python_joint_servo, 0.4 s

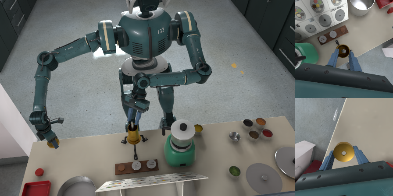R joints 46 78 -69 72 -90 66 -131, 383 -583 54, 0 1 -100, 83 55 1, 59. L joints 77 0 -81 88 -121 80 43, 457 -149 221, 32 -30 -90, -69 -73 0, 32. Torso joints 419. Base. Camera 1149 -191 1107, -68 11 -73, 19 98 -2
right.servo_j([0.806, 1.366, -1.207, 1.256, -1.577, 1.159, -2.292])
right.gripper.move(0.059)
left.servo_j([1.342, -0.005, -1.406, 1.541, -2.117, 1.396, 0.753])
left.gripper.move(0.032)
torso.move(0.419)
base.move(0.000, 0.000, 0.000)

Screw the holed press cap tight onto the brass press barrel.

right.servo_j([0.809, 1.370, -1.207, 1.264, -1.580, 1.162, -2.287])
right.gripper.move(0.049)
left.servo_j([1.405, 0.092, -1.446, 1.639, -2.024, 1.296, 0.792])
left.gripper.move(0.070)
torso.move(0.418)
